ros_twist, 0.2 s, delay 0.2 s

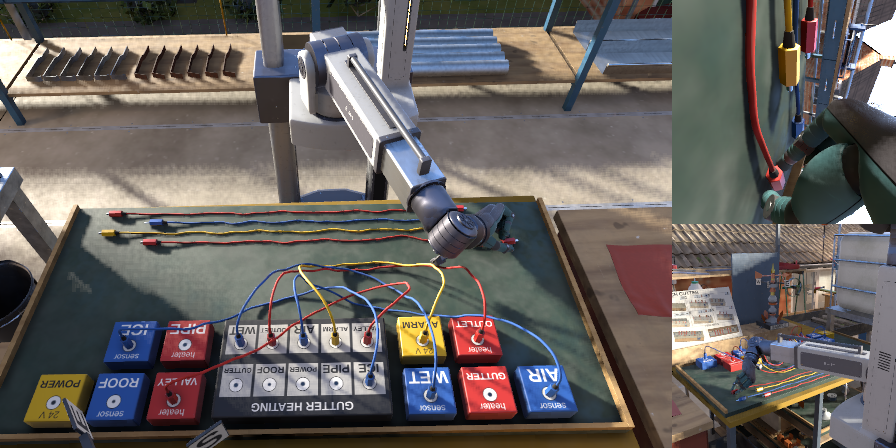R 523 346 30, 13 79 -60, -99 14 -3, 7, tips 15 29 122, 15 66 123, 6 36 87, -8 31 78, -18 32 70. Base. Camera 1138 -63 849, -64 4 -77, 6 100 0

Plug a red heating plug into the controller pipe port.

twist: {linear: {x: 0.000, y: 0.000, z: 0.000}, angular: {x: 0.00, y: 0.00, z: 0.00}}
gripper: {position: 0.004}
thumb: {thumb_x: 0.005, thumb_y: 0.014, thumb_z: 0.000}
index: {index_x: 0.005, index_y: -0.022, index_z: -0.008}
middle: {middle_x: 0.000, middle_y: 0.000, middle_z: 0.000}
ring: {ring_x: 0.000, ring_y: 0.000, ring_z: 0.000}
little: {little_x: 0.000, little_y: 0.000, little_z: 0.000}
cmd_vel: {linear: {x: 0.000, y: 0.000}, angular: {z: 0.00}}
